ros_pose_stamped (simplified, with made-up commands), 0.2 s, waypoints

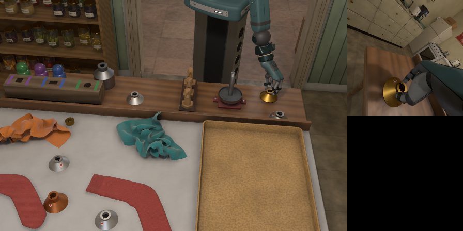R 339 478 40, 11 -4 -99, 38 92 0, 15, tips 15 25 124, 15 68 125, 6 44 64. Base. Camera 1675 824 1163, -60 -38 -70, -54 84 0
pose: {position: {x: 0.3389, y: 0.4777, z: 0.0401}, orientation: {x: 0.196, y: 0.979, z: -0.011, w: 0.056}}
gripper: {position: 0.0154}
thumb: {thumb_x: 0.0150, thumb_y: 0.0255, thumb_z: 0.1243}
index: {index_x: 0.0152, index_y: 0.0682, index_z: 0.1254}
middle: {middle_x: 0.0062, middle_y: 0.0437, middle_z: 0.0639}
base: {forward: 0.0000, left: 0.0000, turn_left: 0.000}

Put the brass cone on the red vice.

pose: {position: {x: 0.3377, y: 0.4778, z: 0.0404}, orientation: {x: 0.096, y: 0.987, z: -0.012, w: 0.130}}
gripper: {position: 0.0007}
thumb: {thumb_x: 0.0154, thumb_y: 0.0344, thumb_z: 0.1223}
index: {index_x: 0.0163, index_y: 0.0588, index_z: 0.1234}
middle: {middle_x: 0.0062, middle_y: 0.0447, middle_z: 0.0629}
